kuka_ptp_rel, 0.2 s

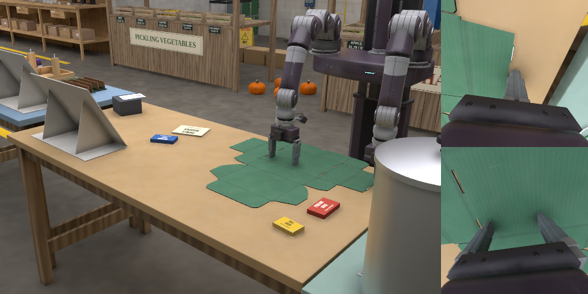R joints -17 78 3 69 0 30 17, 525 -44 17, 0 0 -100, -1 100 0, 94. L joints 15 71 6 85 0 18 -14, 477 300 15, 0 0 -100, -1 100 0, 0. Torso joints 790. Base. Camera 1794 865 662, -67 -65 -36, -69 72 0

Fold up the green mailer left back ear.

R: PTP_REL {A1 -0.02, A2 0.97, A3 -0.03, A4 -0.89, A5 -0.03, A6 -0.02, A7 0.05}
L: PTP_REL {A1 -0.48, A2 0.26, A3 0.12, A4 -0.13, A5 0.02, A6 -0.24, A7 0.46}
L: GRIP(0.2)
